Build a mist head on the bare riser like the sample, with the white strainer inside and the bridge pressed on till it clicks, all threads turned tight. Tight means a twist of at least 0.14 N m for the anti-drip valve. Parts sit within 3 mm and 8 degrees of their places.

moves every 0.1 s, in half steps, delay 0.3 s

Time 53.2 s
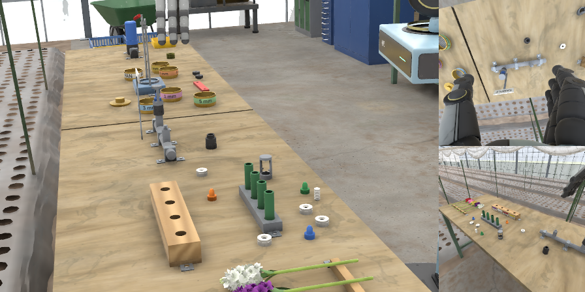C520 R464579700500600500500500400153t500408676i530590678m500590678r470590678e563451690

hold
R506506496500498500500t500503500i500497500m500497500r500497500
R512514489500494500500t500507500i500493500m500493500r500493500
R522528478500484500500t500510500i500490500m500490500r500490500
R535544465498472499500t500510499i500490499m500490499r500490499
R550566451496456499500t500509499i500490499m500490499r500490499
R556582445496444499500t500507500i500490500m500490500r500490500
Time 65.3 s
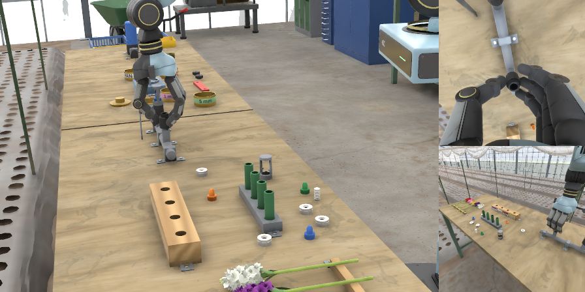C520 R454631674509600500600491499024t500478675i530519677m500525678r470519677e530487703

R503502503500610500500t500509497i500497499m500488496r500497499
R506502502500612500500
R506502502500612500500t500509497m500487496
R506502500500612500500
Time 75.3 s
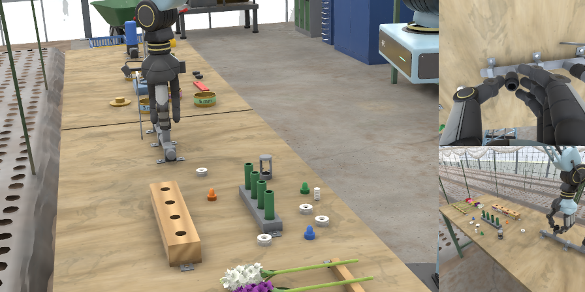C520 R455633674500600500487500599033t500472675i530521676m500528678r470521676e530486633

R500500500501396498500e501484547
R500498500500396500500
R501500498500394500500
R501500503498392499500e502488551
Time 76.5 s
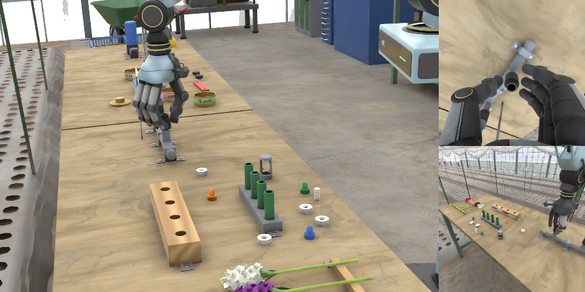C520 R455633674500600500434500425037t500469676i530528678m500530678r470528678e530477665

R500500500498392499500e504504552
R500502500498392499500
R500500500500392500500
R500500500500392500500
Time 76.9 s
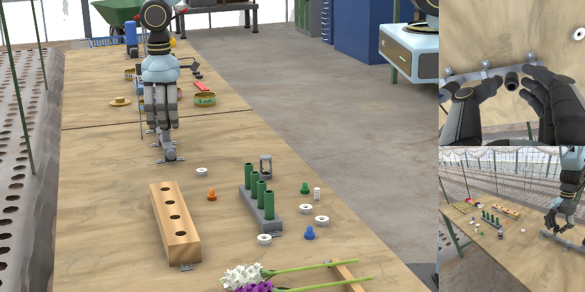C520 R454632674500600501507501400037t500469676i530528678m500530678r470528678e531477677

R502500501500394500500t500502500i500498500m500497500r500498500
R500502500498402499500t500505500i500496500m500495500r500496500
R500500500498414499500m500495500
R500500500500432500500t500505500i500496500m500495500r500496500
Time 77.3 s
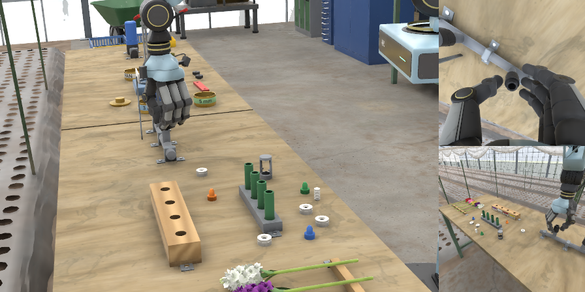C520 R454632674500600500582500442037t500469676i530528678m500529678r470528678e532479691

R500500500500450500500t500505500i500496500m500495500r500496500
R500500500500474500500t500501500i500501500m500499500r500501500
R500500500t500504499i500499500m500497499r500499500
Rt500509497i500497499m500495498r500497499
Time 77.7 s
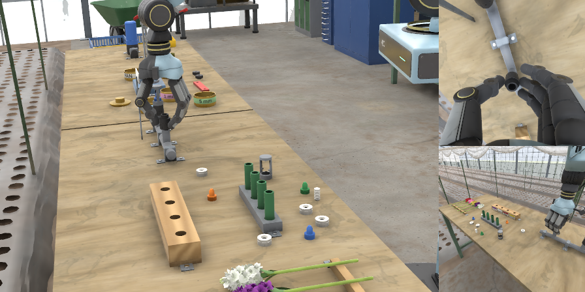C520 R454632674500600500600500492028t500474676i530524678m500525678r470525678e532481698

Rt500512495i500495498m500493497r500495498
R500500500500514500500t500511496
R502500501500552500500t500511496i500496499m500491497r500496499
R503500499500588500500t500510497
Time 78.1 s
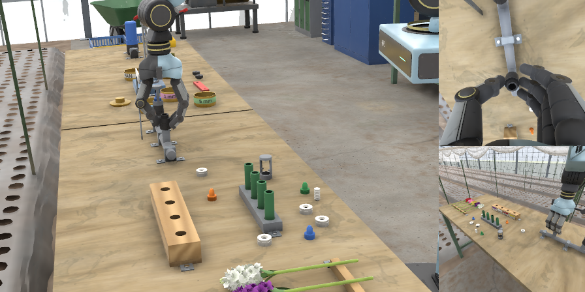C520 R454632674500600500600500503026t500475676i530523678m500524678r470523678e532482699

R503500499500606500500e496482442
R503500499500608500500
R503498499500608500500
R503498499500610500500m500490498
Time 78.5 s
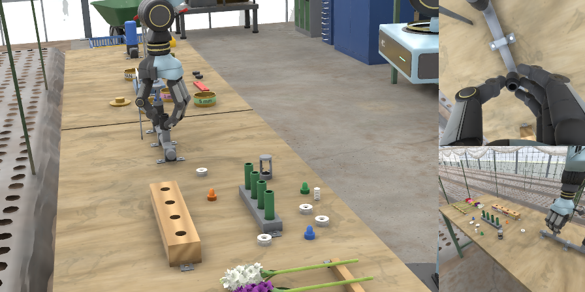C520 R454633674500600500596500471025t500477675i530518676m500525678r470518676e532480695

R503500499500612500500
R501500498500614500500
R501500498500614500500e495496433
R501500496500614500500t500511496
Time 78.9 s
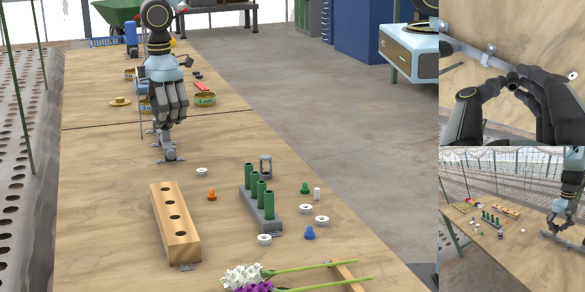C520 R454633674500600500549500413025t500477675i530517676m500525678r470517676e531478684

R501498496500614500500t500510497m500489497
R501500498500614500500
R499500497500612500500
R499500497500610500500
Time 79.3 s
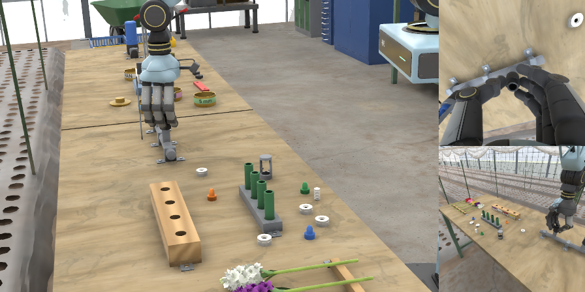C520 R455633674500600500470500404024t500477675i530517676m500525679r470517676e531477672

R499500497500608500500
R499500497500608500500
R499500497502608501500e497514434
R498500499502608501500
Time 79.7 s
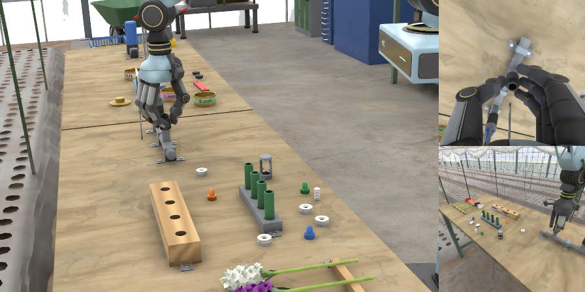C520 R455633674500600499411500455024t500477675i530517676m500524679r470517676e530477661

R499500497500608500500
R498500499500606500500
R498500499500604500500
R498498499502602501500e498524442
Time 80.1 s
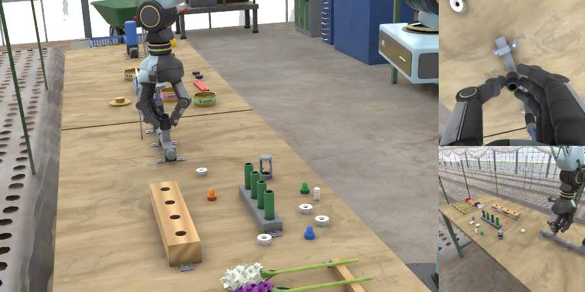C520 R455633674500600500404500530024t500477675i530517676m500525679r470517676e530480648

R498498499502602501500
R497500501500600500500
R499500502500598500500
R499500502500598500500i500499500m500488496r500499500e499528451
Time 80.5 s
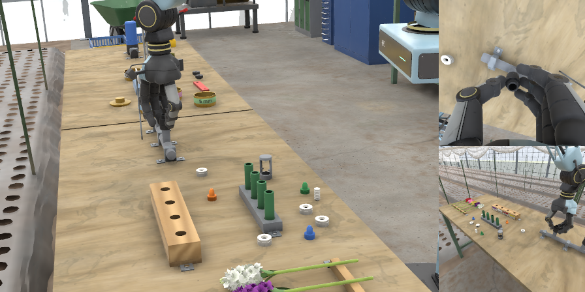C520 R455633673500600500459500591024t500477675i530517676m500525679r470517676e530485635

R499498502502598501500
R499500502502582501500t500505498m500494498
R501500503500560500500t500499500i500501500m500500501r500501500
R501498503500524500500m500501500
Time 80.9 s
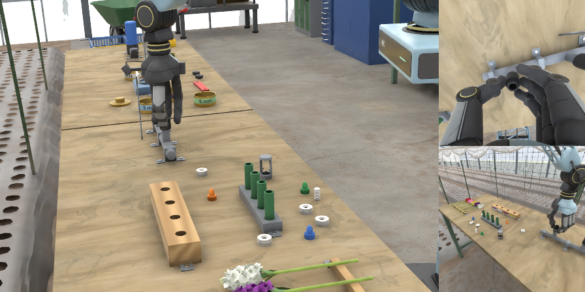C520 R454633673500600499520500598024t500478675i530517676m500525679r470517676e529489628

R502500501500488500500i500502500r500502500
R502500501500452500500t500500499i500502500m500501499r500502500
R502500501500424500500t500499500i500503500m500502500r500503500e501480528
R501500503500408500500t500494500i500506501m500505500r500506501
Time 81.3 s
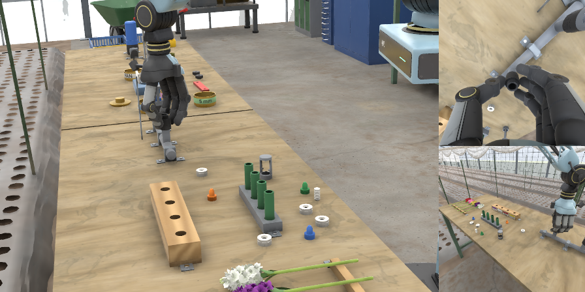C520 R454633674500600500559500580027t500475676i530517676m500526679r470517676e529493623

R500500500500402500500t500493500i500508502m500504500r500508502
R500500500500400500500t500493500i500507502m500501500r500507502
R500498500500398500500t500497500i500505501m500499499r500505501
R500500500500398500500i500503500r500503500
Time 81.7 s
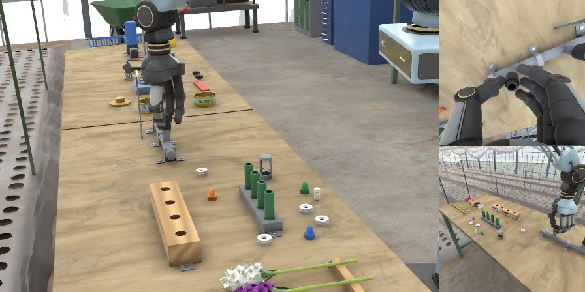C520 R454633674500600500516500599032t500473676i530520676m500528679r470520676e530489628

R500500500498398499500t500501500i500502500r500502500e501480547
R502500501499396497500
R500498500501394498500
R500498500500394500500
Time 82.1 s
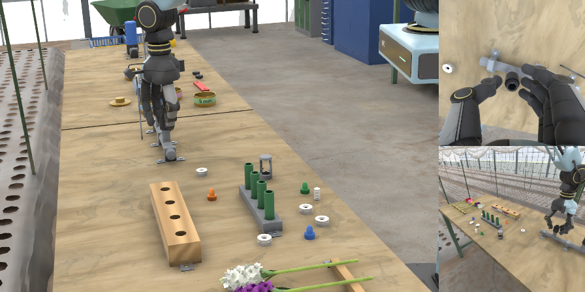C520 R454633674500600500446499584038t500468676i530527678m500529678r470527678e530483639

R500500500498396499500
R500500500498396499500
R499500502500394500500
R502500501500390500500
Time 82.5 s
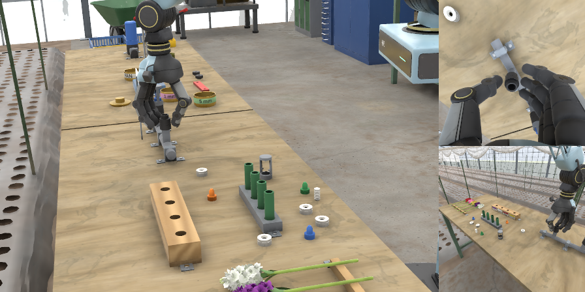C520 R454633673500600500403500524037t500469676i530528678m500529678r470528678e530480648

R502500501500390500500e504494552
R500500500498390499500
R500500500498390499500
R499498502500390500500
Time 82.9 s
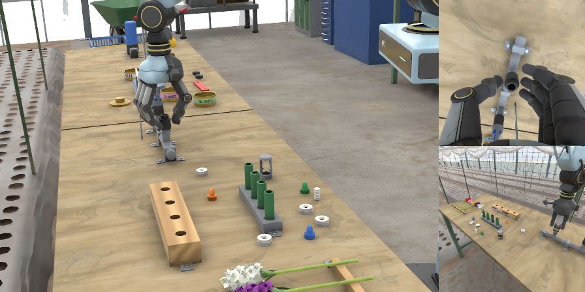C520 R455633674500600500414500449037t500469676i530528678m500529678r470528678e530478660

R499500502500396500500t500504500i500497500m500497500r500497500
R501500498500404500500t500505500i500496500m500495500r500496500
R500500500500420500500t500505500e501502536
R500500500500438500500t500505500i500496500m500495500r500496500
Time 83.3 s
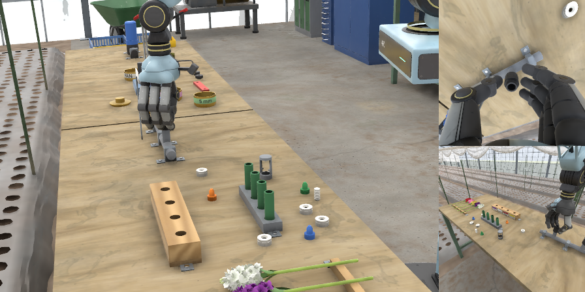C520 R454633674500600500476500403037t500469676i530528678m500529678r470528678e531477672

R501500498500462500500t500505500i500496500m500496500r500496500
R500500500500484500500t500501500i500501500m500499500r500501500
R500500500t500505498i500499500m500498499r500499500
Rt500509496i500498499m500495498r500498499
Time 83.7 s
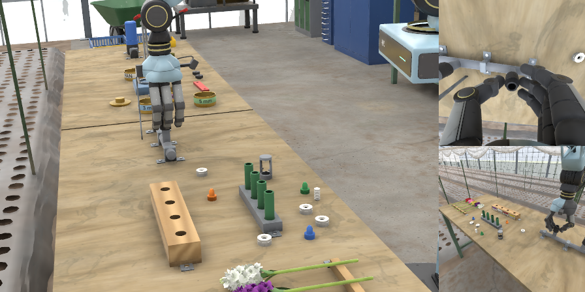C520 R454633674500600500535500406028t500474676i530524678m500524678r470524678e531477680

Rt500512496i500495499m500493498r500495499
R501500498498528499500t500517493i500493497m500490496r500493497
R501500498500572500500t500520492i500492497m500487496r500492497
R503500499500604500500t500521492i500492498m500485496r500492498
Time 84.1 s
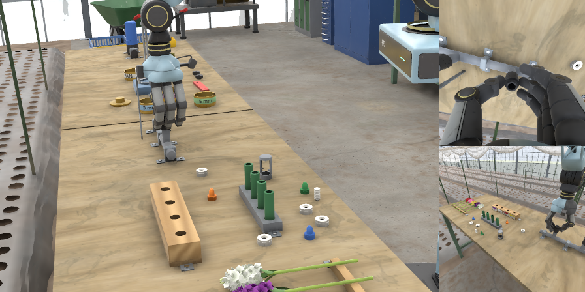C520 R454633674500600500541500409025t500476675i530522677m500524678r470522677e531477681

R503500497500614500500i500495499m500484495
R503500497500614500500m500483495e496500435
R501500496500614500500t500519492i500498499m500481494r500498499
R501498496500614500500i500498500m500480494r500498500
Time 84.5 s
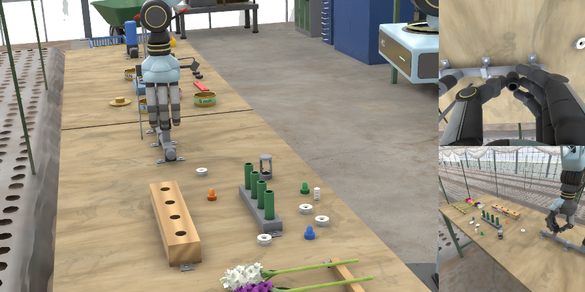C520 R454633674500600500500500400023t500479674i530514675m500525678r470514675e531477676

R501498496500612500500
R499500496502610501500
R499500496502610501500
R499498496500610500500e497514434
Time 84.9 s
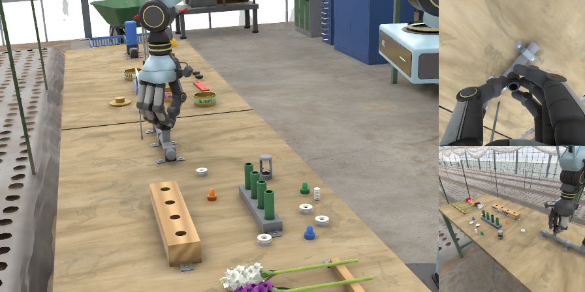C520 R455633674500600499428500431023t500480674i530511674m500526678r470510674e531477665

R497498495500610500500t500519493i500499500m500479494
R497498495500608500500
R497498497502606501500m500477493r500499500
R497500497500602500500
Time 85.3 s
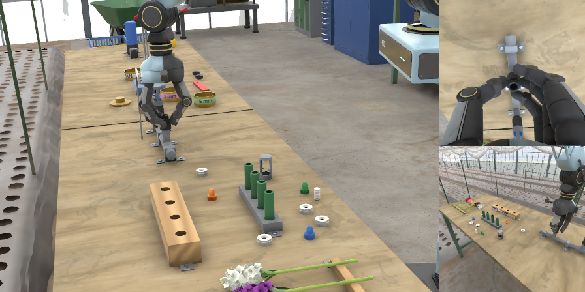C520 R455633674500600500400500502023t500480674i530510674m500526679r470509674e530479653

R496500499500592500500
R496498499500580500500t500519492i500498500m500475492r500499500
R496498501500564500500
R497500501500554500500
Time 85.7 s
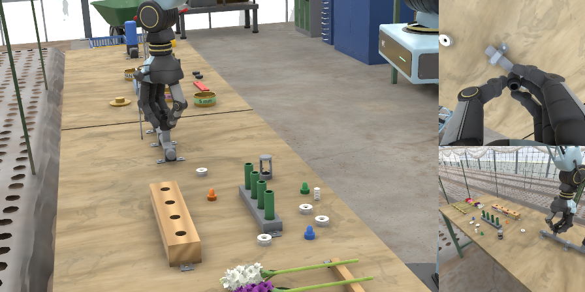C520 R455633673500600500428500570023t500481675i530509674m500527679r470509674e530482641

R497500501500548500500
R497500501500546500500e499516470
R497500501500544500500
R497500501500542500500
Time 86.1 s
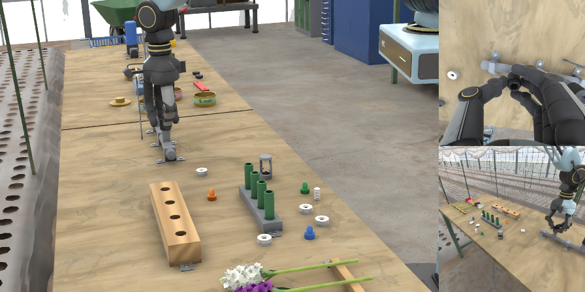C520 R455633673500600500469500595023t500481675i530507674m500527679r470508674e530485634

R499500502500532500500
R497498501500522500500
R495498503500516500500
R495500503500516500500m500474491r500499499
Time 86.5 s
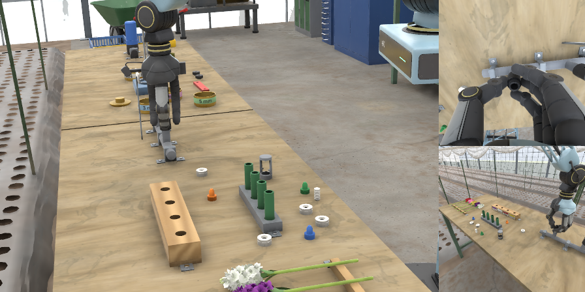C520 R455633673500600500500500600023t500481675i530507674m500527679r470508674e530488629

R500500500500494500500
hold
R499500502
hold
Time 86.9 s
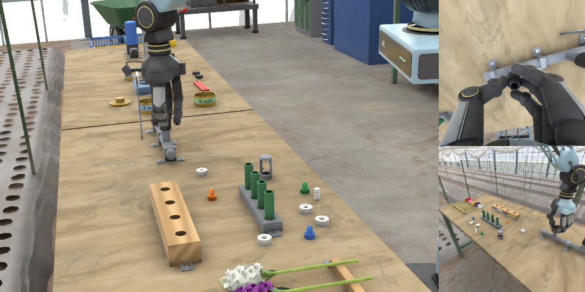C520 R455633672501600500513500599023t500481675i530507674m500527679r470508674e530489628

hold
R499498502t500509497m500486496
Rt500501500m500499500
Rt500499500i500501500m500501500r500501500
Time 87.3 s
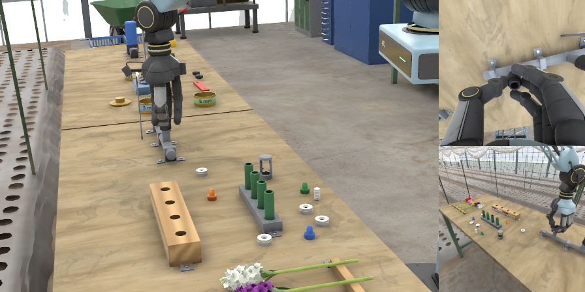C520 R455633672501600500508500600023t500481675i530507674m500527679r470507673e530489628

hold
Rt500500499i500502500m500500499r500502500
Rt500500499i500502500m500501499r500502500
Rt500496500i500506501m500505500r500506501
R500498500t500490500i500515503m500507500r500514503
R500488500t500486500i500519503m500507499r500518503
R501474498500502500500t500491500i500515502m500503499r500515503
R509452491500506500500i500509501m500499499r500510502
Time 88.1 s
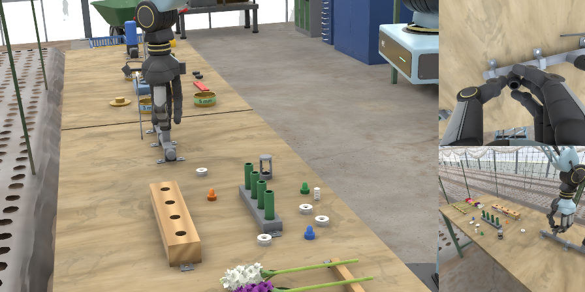C520 R455633673500600500508500600029t500478675i530510674m500530679r470510674e530488628

R522440478500510500500t500502501i500499501m500497500r500501502
R550458451502518501500t500504501m500494500r500497501
R572486425503524499500t500505500m500491500
R585506410503528499500t500506500i500497500m500495500r500496500e562476422
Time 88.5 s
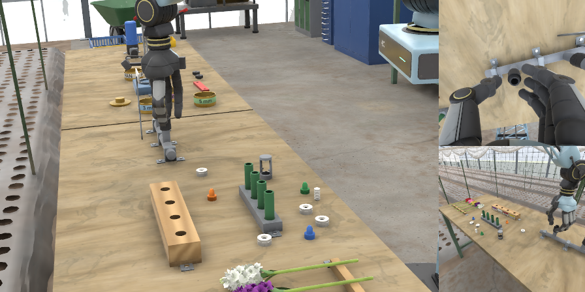C520 R455628672500600500510500600046t500467675i530528677m500536678r470528677e532485628

R587510409503532499500t500504500m500495500
R589510410503534497500t500503500m500499500
R587510411503536497500t500508498i500495499m500495499r500495499
R587510411503536497500t500501500i500499500m500497500r500500499
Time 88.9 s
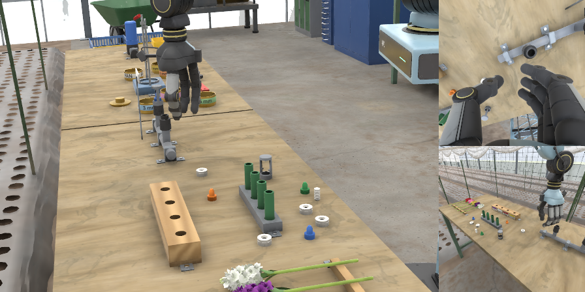C520 R469623659500600501525499597034t500472676i530525678m500528678r470525678e544477617

R587510411503538497500t500499500r500501500
R587510411503538497500
R587510411503538497500i500501500
R587510411503538497500e580504432
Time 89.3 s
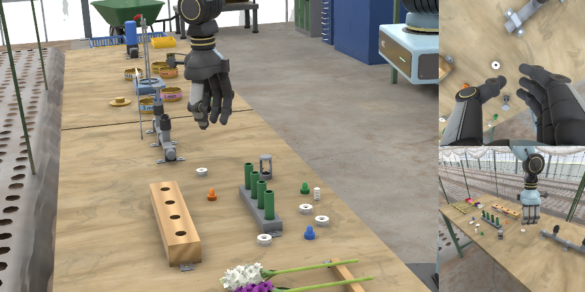C520 R487625641501600503549497587024t500477675i530522678m500524678r470522678e559474602

R587510411503538497500e581508434
R587512411501538496500e583508441
R587512411501538496500
R586510413501536496500
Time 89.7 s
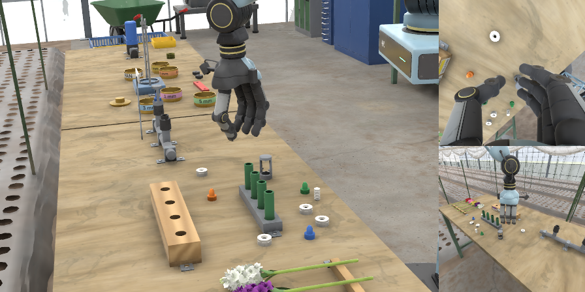C520 R506627623504600504571494570026t500475676i530523678m500524678r470523678e575473588

R585510410501532496500
R584516412501530498500
R580526419499528497500
R563546439499522497500
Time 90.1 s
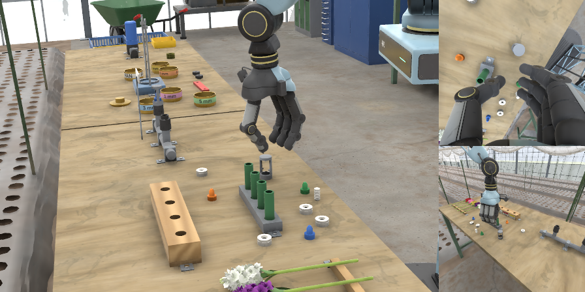C520 R524629604507600504587492548026t500475676i530523678m500524678r470523678e593475577

R539560460499516497500e508542465
R517554480499510497500
R506536494
R499518502
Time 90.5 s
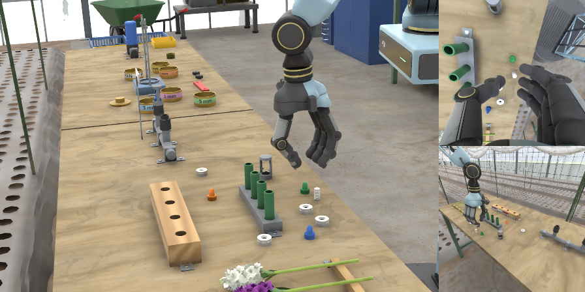C520 R541635588509600503595490530026t500475676i530523678m500524678r470523678e606477571

hold
R500500500
hold
hold
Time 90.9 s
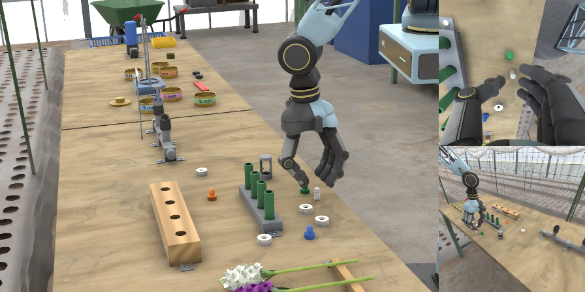C520 R543643586510599503596489526026t500475676i530523678m500524678r470523678e605484566

hold
hold
R504512501t500501500
R508524501t500504499i500499500m500498500r500498500
R508532501t500501500r500499500
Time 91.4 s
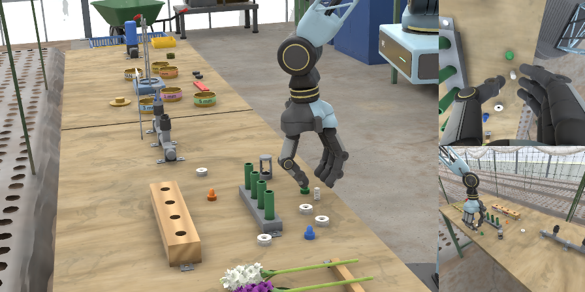C520 R543643586510599503596489526026t500475676i530523678m500524678r470523678e604483567

R504530501t500504500i500496500m500495500r500495500
R501520503t500504500i500496500m500495500r500495500
Ri500496500m500495500r500495500
R500498500500500500500t500504500i500496500m500495500r500495500
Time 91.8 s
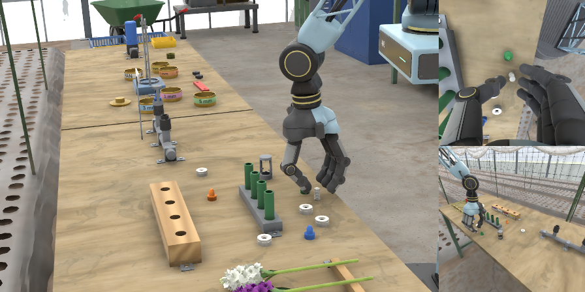C520 R544647586510599503596489526023t500476675i530523678m500523678r470523678e603486565

Rt500504500i500496500m500495500r500495500
R500500500t500504500i500496500m500495500r500495500
Rt500499500i500496500m500499500r500495500
Ri500496500r500495500
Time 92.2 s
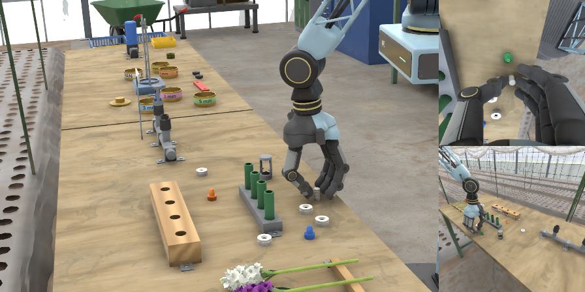C520 R545650586510599503596489526014t500480675i530518678m500517678r470517678e601487565

R500500500i500496500r500495500
Ri500495500r500495500
Ri500495500r500497500
Ri500501500m500498499r500499500
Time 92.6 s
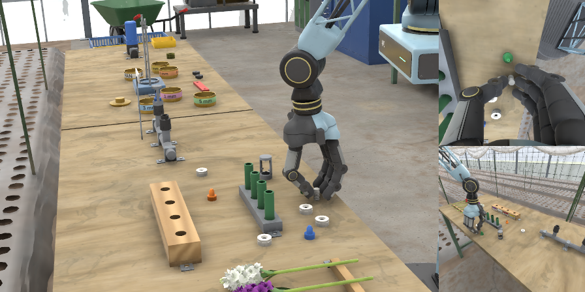C520 R545650586510599503596489526012t500481676i530513678m500515679r470510678e601487565

Rt500503499i500500499m500497499r500499499
Rt500506498i500499499m500496499r500498499
Rt500508498m500495499r500497499
Rt500506498m500495498r500498499
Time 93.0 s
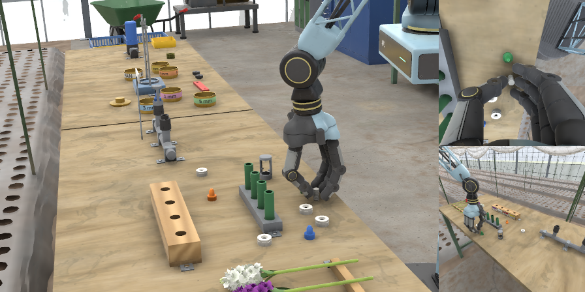C520 R544650586510599503596489526012t500480676i530509678m500515678r470507678e601487565

Rt500505498i500498499m500493497r500498499
hold
hold
R500488500i500499500r500499500
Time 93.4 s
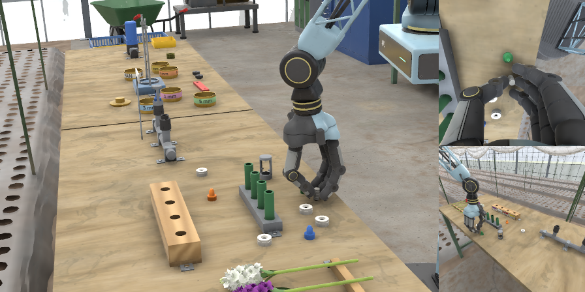C520 R544650586510599503596489526009t500483675i530508677m500515679r470505677e601487565

R499472502
R496446507e527468515
R489426513
R474410527
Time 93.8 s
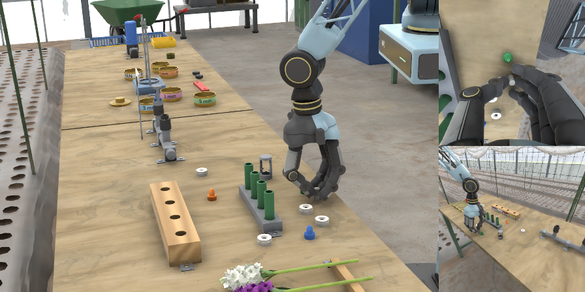C520 R544649586510599503596489526009t500483675i530507676m500515678r470504677e602487565

R457408547
R438424566
R425444578
R416466586e432502521
